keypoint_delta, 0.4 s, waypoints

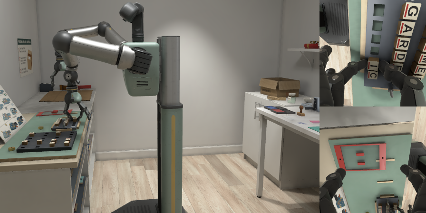R -630 252 2111, 1 100 1, 99 -1 17, 100, tips 0 -59 145, 23 101 130, 0 58 147, -23 102 129. L -471 400 1774, 5 100 -1, -99 5 -16, 18, tips 0 19 145, 23 -78 145, 0 -16 146, -23 -78 145. Base. Camera 454, 0 19 98, 100 0 0

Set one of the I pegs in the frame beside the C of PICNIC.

R500500500505500502496500498t500499501i500501499m500500500r500500500 L502468482495500496507500505t500504499i500494497m500497499r500494497 B500500500
